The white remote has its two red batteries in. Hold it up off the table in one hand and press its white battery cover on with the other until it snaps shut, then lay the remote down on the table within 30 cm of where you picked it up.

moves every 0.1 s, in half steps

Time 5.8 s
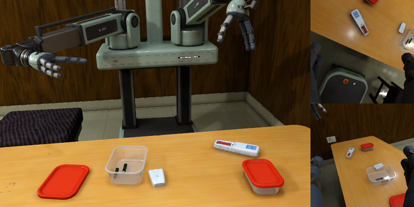C522 R429560487594512467467499405126t500425646i512574647m488574647e386551527 L570551512490590459416470455126t500575645i512426647m488426647e568505559

R500498500 Lt500499500i500501500m500501500
L492506491498504499500t500488500i500512500m500512500
L482518477495508496500t500492503i500505502m500505502
L467532458492514493500t500478505i500517504m500517504
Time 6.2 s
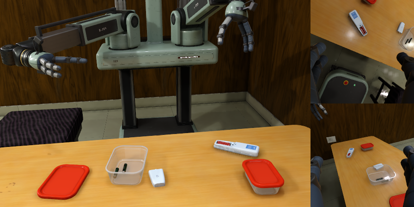C522 R428560487594511467467499405126t500425646i512574647m488574647e386551527 L568553510490590457414470458117t500567647i512433648m488433648e567507558

L453544443490520492500t500499499i500503499m500503499
L443552429487524489500t500502497i500500498m500500498
L437558421485526489500t500507496i500496497m500496497
L434560418485526489500t500501498i500499498m500499498
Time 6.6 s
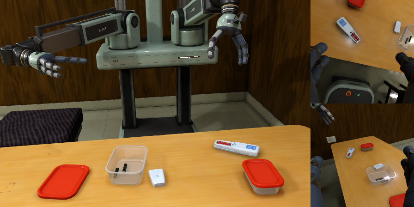C522 R428560487594512467467499405126t500425646i512574647m488574647e386550527 L558562498489587452407474473113t500565646i512436647m488436647e561514551

L435560416484526491500t500486502i500512502m500512502
L435560416484524491500t500467501i500527502m500527502
L435560416484524491500t500501500i500499500m500499500
L433560415485526489500
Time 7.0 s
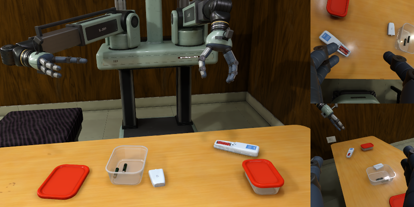C522 R428560487594512467467499405126t500425646i512574647m488574647e386550527 L547573483487584447403478489083t500549648i512449649m488449649e553524541

L433560415485526489500t500519498i500485498m500485498
L434560413485526489500
L435560414486526491500
L435560416484526491500
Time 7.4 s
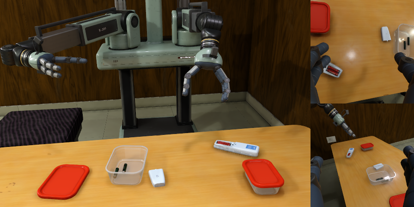C522 R428560487594512467467499405126t500425646i512574647m488574647e386550527 L535584467483580442401484507108t500563646i512438647m488438647e545534529

L435562416484526491500
L434564418485526489500
L434564418483528488500
L436566420483530488500
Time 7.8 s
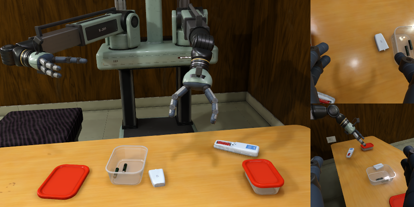C522 R428560487594512467467499405126t500425646i512574647m488574647e386550527 L524595452479576438403493524108t500563646i512438647m488438647e538545517

L435568422481532487500
L439570428482534486500
L441570437480536485500
L450564448480534485500
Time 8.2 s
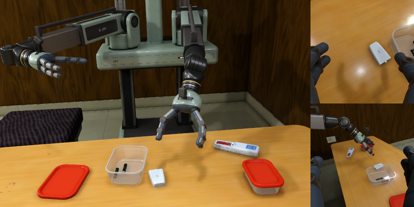C522 R428560487594512467467499405126t500425646i512574647m488574647e386550527 L513607440472571435410505544108t500563646i512438647m488438647e532558505

L459558464481532487500
L471542478486524491500
L487524489491514495500
hold
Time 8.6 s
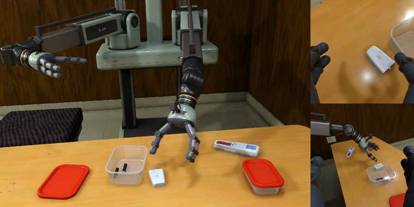C522 R428560487594512468467499405126t500425646i512574647m488574647e386551527 L508614436467567433417513554108t500563646i512438647m488438647e530567501

hold
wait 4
L499496502
hold
hold
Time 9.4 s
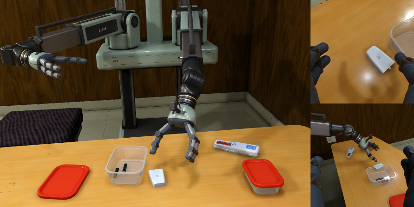C522 R428560487594511468467499405126t500425646i512574647m488574647e386551527 L508614436467567433417513554108t500563646i512438647m488438647e530568501

hold
L493518496t500497500
L483538493t500488501i500508501m500508501
L475558488t500496500i500504500m500504500
L473564487t500486501i500511501m500511501
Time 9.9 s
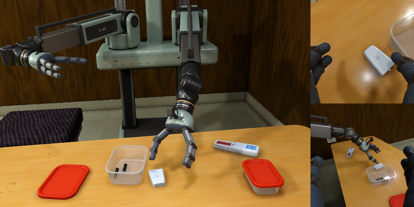C522 R428560487594511468467499405126t500425646i512574647m488574647e386551527 L505619435467567433417513554096t500556646i512442647m488442647e528572499

L473562487t500503499i500500499m500500499
L474556489t500490501i500509501m500509501
L478546491t500507499i500496499m500496499
L483536493
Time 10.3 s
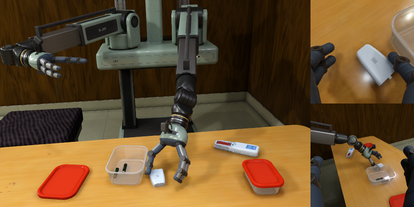C522 R428560487594512468467499405126t500425646i512574647m488574647e386551527 L501630432467567433417513554087t500551647i512448648m488448648e524581497

L490520497t500509498
Lt500505499
L497510501t500506499
hold
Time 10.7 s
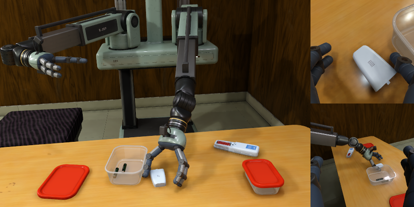C522 R428560487594511468467499405126t500425646i512574647m488574647e386551527 L500631432466567433417512554096t500555646i512443647m488443647e524583496

Lt500507499
Lt500508499
Lt500497500i500506500m500506500
L497500501t500490500i500512500m500512500
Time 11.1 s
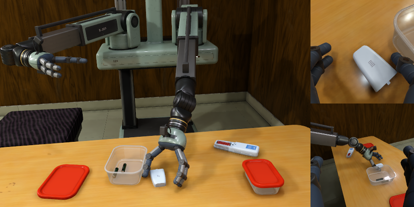C522 R428560487594511467467499405126t500425646i512574647m488574647e386551527 L500631432466567433417512554096t500556645i512443646m488443646e524583496

L499494502t500489500i500512500m500512500
L502492501i500512500m500512500
L501494503499498497500t500494500i500512500m500512500
L499496504t500496500i500512500m500512500
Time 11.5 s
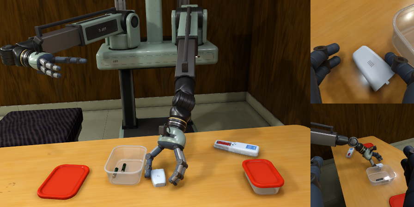C522 R428560487594511468467499405126t500425646i512574647m488574647e386551527 L500631432467567433417513554072t500546645i512457646m488457646e523582496

L499498504500496500500t500495500i500512500m500512500
L501498504500496500500t500493500i500512500m500512500
L501498504500496500500t500489500i500512500m500512500
L499500504500496500500t500488500i500510500m500510500
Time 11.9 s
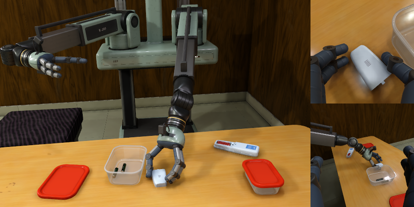C522 R428560487594511468467499405126t500425646i512574647m488574647e386550527 L500631433469567433416513552051t500539645i512471647m488471647e522582497

L499500504500496500500t500488500i500505500m500505500
L499500504i500503500m500501500
L501500504500496500500t500498499i500502499m500505498
L501500504t500495498i500506498m500510497
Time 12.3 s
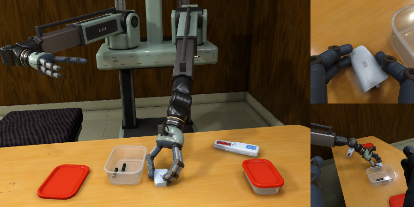C522 R428560487594511468467499405126t500425646i512574647m488574647e386551527 L499631433470567432415513551038t500530646i512477646m488473647e521582498

L501502504500496500500t500492497i500508497m500514496
L501500504t500490498i500507498m500512497
L501500504500496500500t500489498i500506499m500514497
L501502504
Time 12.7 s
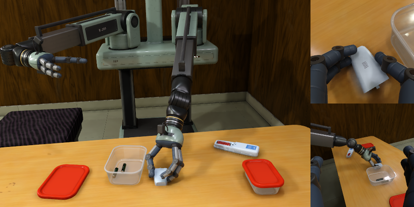C522 R428560487594511468467499405126t500425646i512574647m488574647e386551527 L499631434471567431414513549032t500529645i512485644m488475646e520582499

L501502504500496500500t500490498i500503500m500515496
L501502504t500490498i500503500m500517496
L499504504500496500500
L499504504
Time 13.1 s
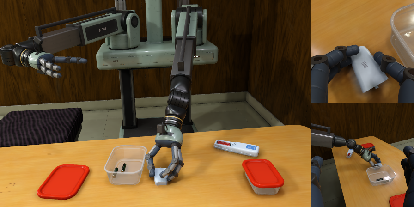C522 R428560487594511468467499405126t500425646i512574647m488574647e386551527 L499631434473567431413513547030t500528645i512488644m488474647e520582500

L498504506500496500500
Li500501500m500519495
hold
hold
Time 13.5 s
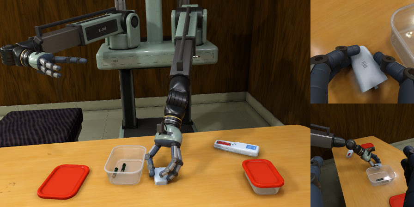C522 R428560487594511468467499405126t500425646i512574647m488574647e386551527 L499631435474566430412514545029t500527645i512489644m488474647e519583501

hold
R514508496499496504500t500511500i500488500m500488500 L500498500
R528518492499490510500t500512500 L501494503502502501500
R542530486497484516500t500511500i500489500m500489500 L507486511502510501500
R552538483496480520500t500508499i500490499m500490499 L513484523502520501500t500488497i500502500m500515496
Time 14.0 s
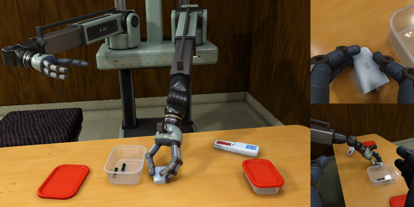C522 R432563486595516472472497404108t500436646i512562647m488562647e388551524 L499630435473567431413513547022t500524644i512489644m488480647e520581501

R559544481495478522500t500507500i500489500m500489500 L519484533500532500500t500492498i500501500m500510497
R563548481494478523500t500506500i500489500m500489500 L521482538500540500500t500495499i500499501m500506499
R568548480494476525500t500506500i500489500m500489500 L521484545500546500500
R568548480494476525500t500507500i500496500m500496500 L519486550500548500500t500500501i500497501m500502500
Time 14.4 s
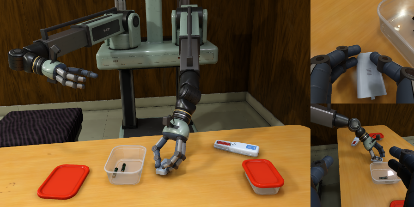C522 R443572483595528484486491401089t500444646i512550647m488550647e397552515 L502628442459567438425513564017t500521644i512489644m488485646e529579504

R568548480494476525500t500507500i500496500m500496500 L520488555497548501500i500498501m500502500
R568548480494476525500t500508500i500497500m500497500 L519490559497548501500t500501500i500498501m500501500
R568550480496476526500t500507500i500491499m500491499 L521492564500546500500t500501500i500491501m500494500
R568550480496476526500t500501500i500498500m500498500 L521494566500546500500t500502501i500490501m500491501
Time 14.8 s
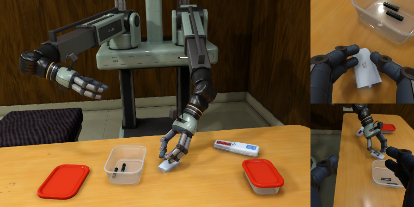C522 R455581480591541497503487401075t500452646i512545647m488545647e408553505 L505626453443567452446514583019t500522644i512486646m488486646e540578506

R565548481494476523500t500502500 L519496565500546500500m500492501
R546532488496482518500 L513498544499532502500
hold
hold
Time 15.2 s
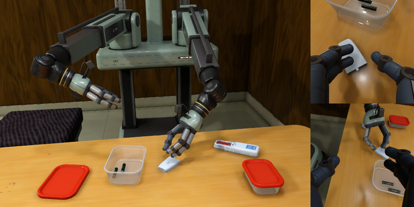C522 R463588478586551506516486402073t500454646i512544647m488544647e418553498 L507626461434566464464514592028t500523646i512478646m488478647e546578507

hold
L499496491501492498500t500503500i500498500m500497500
L495496482503484497500t500513500i500487500m500487500
L492494474504476495500
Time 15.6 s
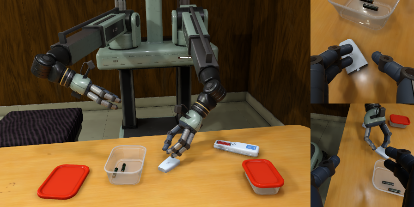C522 R463588478585552506516486402073t500454646i512544647m488544647e418553498 L507626460436567462460513591034t500526646i512475646m488475647e545577507

L492496472506472494500
L493498475507470492500
L494502479507470492500
L495506484505468491500
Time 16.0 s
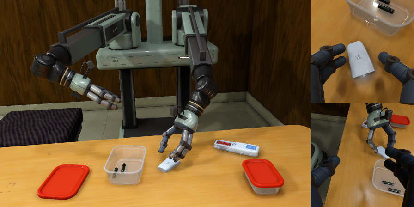C522 R463588478585552506516486402073t500454646i512544647m488544647e418553498 L506626455446571455446512583054t500536646i512465646m488465647e539575507

L495510488504470493500
L497516491504478495500
L498524493503488497500
L497526495
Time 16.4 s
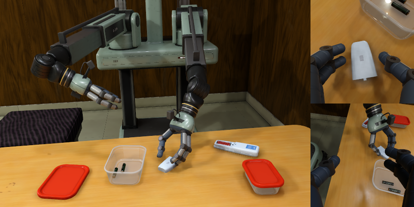C522 R463588478585552506516486402073t500454646i512544647m488544647e418553498 L506629453455574450435512575054t500536646i512465646m488465647e534576508

L499522497500498500500
L500514500
hold
hold
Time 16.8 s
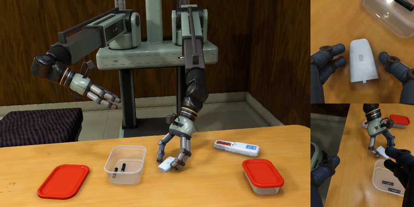C522 R463588478585552506516486402073t500454646i512544647m488544647e418553498 L505632453456574450434511575054t500536645i512465646m488465647e534579507

hold
Lt500488500i500512500m500512500
L502500501
Li500511500m500511500
Lt500489497i500508498m500510498
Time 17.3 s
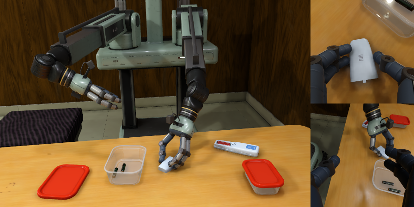C522 R463588478585552506516486402073t500454646i512544647m488544647e418553498 L506632453456574449434512575036t500527646i512476646m488472647e534579508

Lt500475489i500518494m500522492
Lt500464481i500525489m500532487
Lt500469484i500519492m500531488
Lt500474489i500510497m500536488
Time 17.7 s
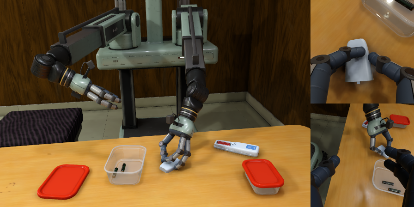C522 R463588478585552506516486402073t500454646i512544647m488544647e418553498 L506632453456574450435512575018t500517642i512498637m488466647e534579508

Lt500485495i500497503m500531492
Lt500491498i500491505m500527493
Lt500492498i500491504m500526493
Lt500492498i500493503m500525494
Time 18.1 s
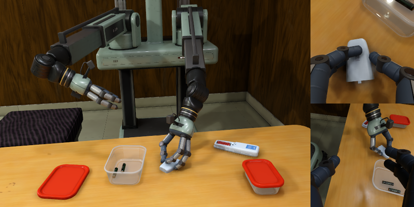C522 R463588478585552506516486402073t500454646i512544647m488544647e418553498 L506632453456574449435512575024t500520644i512491642m488467647e534579508

R509504499499498502500 L502494507500504500500m500523494
R522514497498494506500 L506486519500514500500t500493497i500496501m500521495
R540528492498488512500 L512482535500524500500t500495498i500495501m500518496
R554538488496484518500 L518480554500536500500t500499500i500492503m500513498
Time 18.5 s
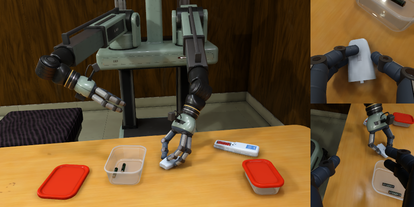C522 R467591477583555509520486403073t500454646i512544647m488544647e422554496 L507630457452574454442512580028t500523645i512486643m488470647e536577509

R566546486495482522500 L521486570500542500500i500493502m500514497
R575552484494480523500 L524490581500546500500t500495499i500496501m500514496
R579554484494480525500 L523498583502546501500t500491497i500500499m500514496
R576552485494480523500 L523504579502546501500t500489496i500503499m500514496
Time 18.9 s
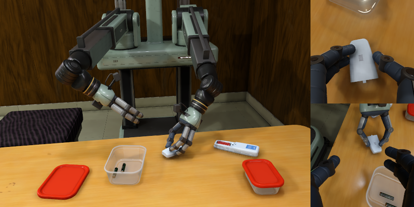C522 R480600474573567517534486407073t500454646i512544647m488544647e437556490 L510629471441574468465512593032t500525646i512482645m488472647e544576514

R568546486495482522500 L519510565502540501500t500486496i500505499m500516496
R556540489496484518500 L516514549500532500500t500483494i500507498m500520494
R540528492496488513500 L510514533500522500500t500484495m500520495
R522514497 Lt500491497i500498500m500515496
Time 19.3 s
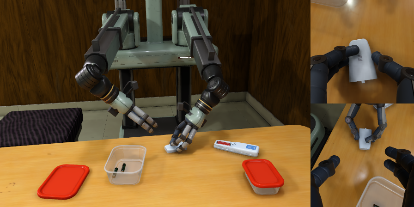C522 R489607473564574521544488411073t500454646i512544647m488544647e450559485 L513631480436574479483512598027t500524645i512488643m488471647e550578516

Lt500494499i500494502m500514497
Lt500495499m500513497
hold
hold
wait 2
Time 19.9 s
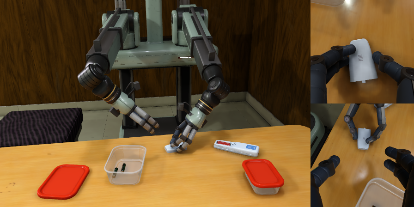C522 R489608473563574521544488411073t500454646i512544647m488544647e452559485 L513632480436574480484512598032t500525646i512482645m488471647e550578516

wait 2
Lt500497499m500506499
L499500502t500499500m500501500
Lt500502500i500498500m500498500
Lt500504500i500495500m500496500
Lt500511500i500486501m500490500
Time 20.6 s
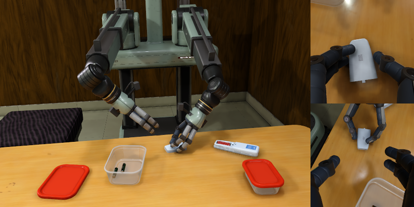C522 R489608473563574521544488411073t500454646i512544647m488544647e452559485 L513632480436574480484512598036t500527646i512480645m488470647e550578516

R500496500 Lt500523499i500475501m500476498
Lt500523499i500477501m500480499
L500500500t500521498m500490499
Lt500515498i500492500m500500499
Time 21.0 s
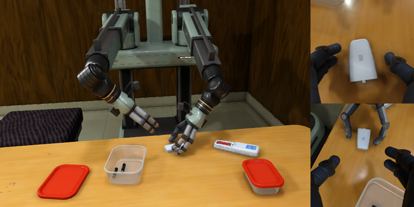C522 R489607473563574521544488411073t500454646i512544647m488544647e452558484 L513631480436574480483512598078t500548645i512457646m488450646e550578516

Lm500503500
Lt500505500
hold
R504500501 L504490499501502498500t500499501
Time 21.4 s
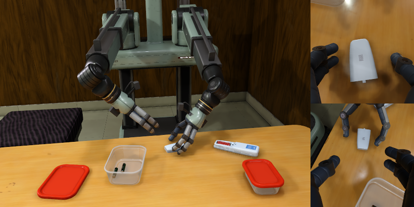C522 R489607473563574521544488411073t500454646i512544647m488544647e452558484 L513632480436574480484512598086t500556644i512454646m488453646e550578516

R510502503 L515472501499504496500t500498501
R517504506 L533450496499508489500t500495501
R523504507500498500500 L557436491500516481500t500494501
R527504507 L581434482500522473500t500494500
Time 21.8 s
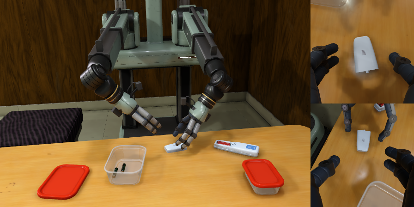C522 R492608473563574521544488411073t500454646i512544647m488544647e454559485 L518625480440578483489512599082t500552645i512454646m488453646e552571514

R531504508500496500500 L602440476500524468500t500496500
R535504509 L614448474500524468500
R539504510500496500500 L620456474500522468500
R541506511 L622464472502522469500
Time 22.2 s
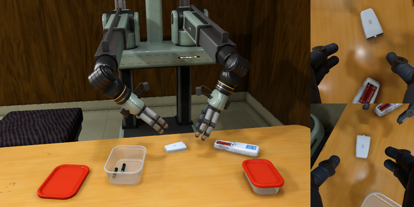C522 R497609475563575523546488412073t500454646i512544647m488544647e459560486 L537616476453588491506513599078t500548645i512454646m488453646e561558506

R541508511500496500500 L623470471501522471500
R539510510 L624476469502524469500
R535512509500496500500 L626484469500524468500
R529514507 L621492470500524466500
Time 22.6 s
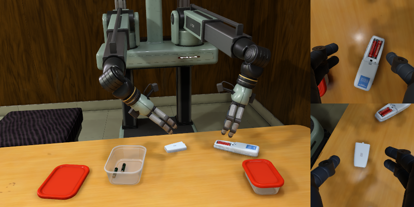C522 R504611477562575524548488413073t500454646i512544647m488544647e465562487 L559612471469595497522510597078t500548645i512454646m488453646e572552497

R525516508500496500500 L614502474499526464500
R519516506 L593512478500528462500
R513516504 L566522486500528462500
R508514502500498500500 L539522491500522468500
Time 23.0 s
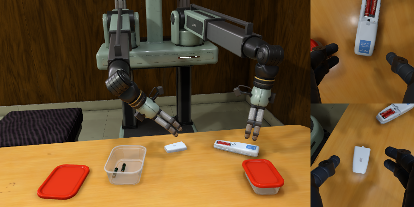C522 R508614478562575525549488414073t500454646i512544647m488544647e468564487 L577614467490599501538503592078t500548645i512454646m488453646e577551491

L516514497500514481500
hold
hold
L499500502501500498500
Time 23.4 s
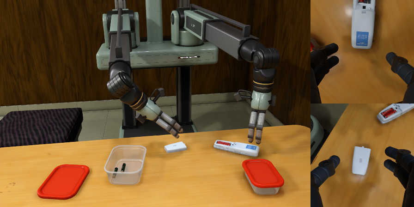C522 R509616478561575526550488414073t500454646i512544647m488544647e469565487 L579616466498600501544500590078t500548645i512454646m488453646e575552490

R500498500
hold
hold
R505516504t500510500i500490500m500490500 L497516501t500490500i500505500m500505500
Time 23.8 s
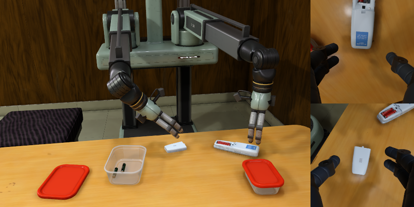C522 R509616478561575526550488414073t500454646i512544647m488544647e469565487 L579616466499600501544499590078t500548645i512454646m488453646e574553490

R509534505 L495534503
R513550506500502500500t500501500i500500499m500500499 L492550504i500505500m500505500
R515556507t500511498i500491499m500491499 L492554504500502500500i500505500m500505500
R513552506t500503500i500497500m500497500 L492552504i500505500m500505500
